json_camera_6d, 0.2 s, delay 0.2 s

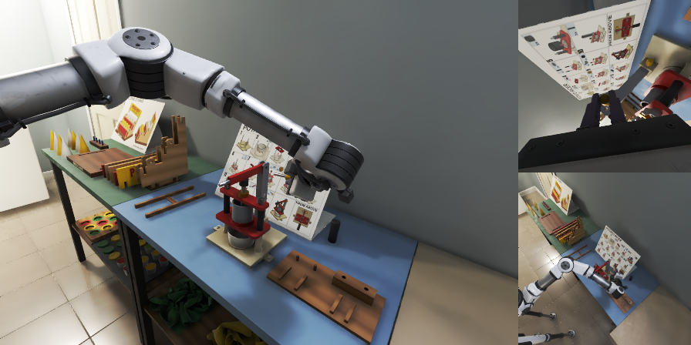R 84 13 616, -20 11 97, -35 92 -18, 16. Base. Camera 456, 6 -92 -38
{"arm": {"position": [0.084, 0.013, 0.616], "rotation": [0.915, 0.378, 0.143, -0.352, 0.919, -0.176], "gripper": 0.016}, "base": [0.000, 0.000, 0.000]}

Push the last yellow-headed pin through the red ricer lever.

{"arm": {"position": [0.070, 0.005, 0.625], "rotation": [0.862, 0.475, 0.176, -0.447, 0.876, -0.179], "gripper": 0.000}, "base": [0.000, 0.000, 0.000]}
